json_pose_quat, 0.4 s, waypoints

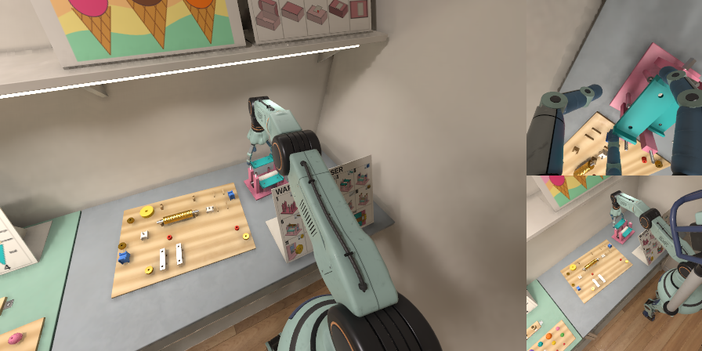R 727 -95 137, 11 1 -99, -99 -10 -11, 96, tips 0 -26 147, 62 35 149, -62 35 149. Base. Camera 42 178 754, 63 -28 -72, -40 -91 0
{"arm": {"position": [0.727, -0.095, 0.137], "rotation": [0.041, -0.739, 0.671, -0.039], "gripper": 0.096, "thumb": [0.000, -0.026, 0.147], "index": [0.062, 0.035, 0.149], "middle": [-0.062, 0.035, 0.149]}, "base": [0.000, 0.000, 0.000]}

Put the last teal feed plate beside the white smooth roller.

{"arm": {"position": [0.726, -0.095, 0.102], "rotation": [0.042, -0.739, 0.671, -0.038], "gripper": 0.081, "index": [0.055, 0.034, 0.150], "middle": [-0.056, 0.034, 0.150]}}
